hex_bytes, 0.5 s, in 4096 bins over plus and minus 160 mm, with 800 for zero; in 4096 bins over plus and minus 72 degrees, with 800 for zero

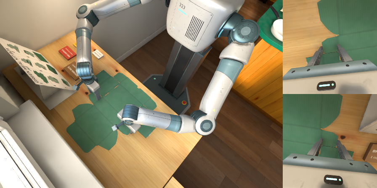R -211 967 487, 4 100 -3, -72 5 70, 61. L 4 967 280, -4 100 4, -72 -6 69, 61. Base. Camera 983, 8 88 46, 100 -9 0

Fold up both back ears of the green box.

7D352B7A48078077F787C7C25887368098017FB877800800800
